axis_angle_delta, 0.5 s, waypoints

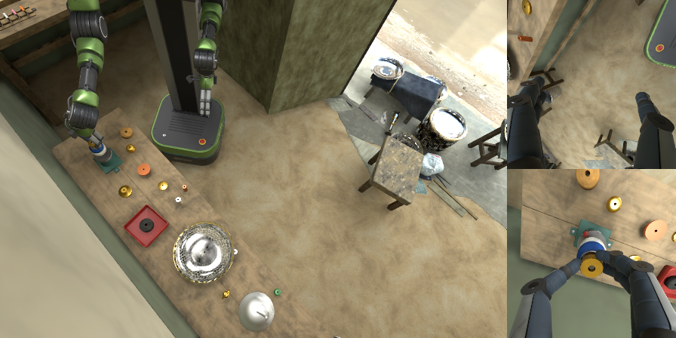R 611 -152 175, -1 0 -100, 20 98 0, 22, tips 0 -22 144, 12 14 145, -12 21 146. L 328 247 158, 43 4 -90, -90 -9 -43, 126, tips 0 75 145, 12 -74 147, -12 -74 147. Base. Camera 1081 471 1226, -41 2 -91, -14 99 9

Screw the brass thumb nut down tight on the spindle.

right position: 0.5 -0.1 0.1; rotation: -0.21 -0.59 -0.78 0.5; gripper: 3.2; thumb: 0.0 -0.6 0.0; index: 0.0 0.6 0.0; middle: 0.0 0.4 0.0
left position: 0.1 0.0 0.0; rotation: 0.72 0.69 -0.01 0.1
base: 0.0 0.0 0.0
